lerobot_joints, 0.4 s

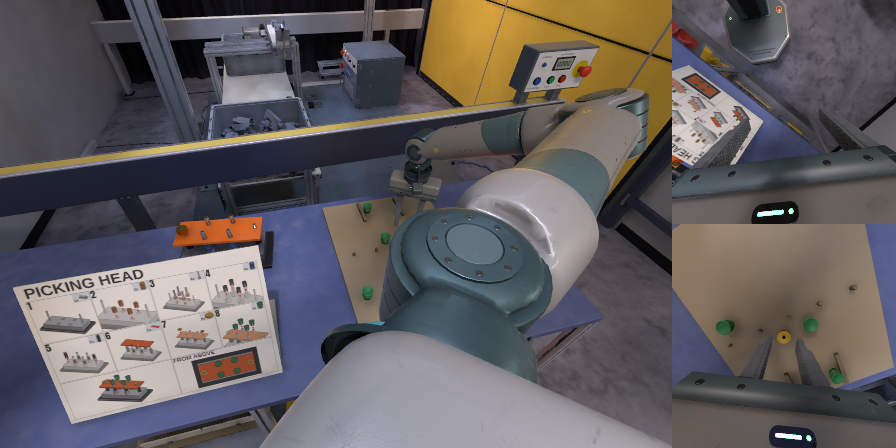R joints 90 112 -119 96 -93 61 -113, 212 -757 72, 0 0 -100, 99 13 0, 44. L joints 84 35 -63 120 -82 113 -95, 498 155 367, 0 0 -100, 0 100 0, 128. Torso joints 816. Base. Head -62 45. Camera 91 -75 725, 33 -63 -70, -89 -46 0
{"right_j1.pos": 89.7, "right_j2.pos": 112.2, "right_j3.pos": -118.7, "right_j4.pos": 96.1, "right_j5.pos": -93.0, "right_j6.pos": 61.2, "right_j7.pos": -112.6, "right_grip.pos": 34, "left_j1.pos": 84.5, "left_j2.pos": 34.9, "left_j3.pos": -63.0, "left_j4.pos": 119.6, "left_j5.pos": -81.9, "left_j6.pos": 112.9, "left_j7.pos": -94.8, "left_grip.pos": 100, "t1.pos": 816.4, "forward.pos": 0.0, "left.pos": 0.0, "turn_left.pos": 0.0, "pan.pos": -62.4, "tilt.pos": 44.6}

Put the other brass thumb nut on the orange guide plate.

{"right_j1.pos": 89.6, "right_j2.pos": 110.2, "right_j3.pos": -123.0, "right_j4.pos": 94.1, "right_j5.pos": -92.3, "right_j6.pos": 56.8, "right_j7.pos": -112.7, "right_grip.pos": 34, "left_j1.pos": 84.8, "left_j2.pos": 34.8, "left_j3.pos": -62.9, "left_j4.pos": 119.4, "left_j5.pos": -81.6, "left_j6.pos": 113.1, "left_j7.pos": -94.7, "left_grip.pos": 100, "t1.pos": 813.3, "forward.pos": 0.0, "left.pos": 0.0, "turn_left.pos": 0.0, "pan.pos": -62.3, "tilt.pos": 44.6}
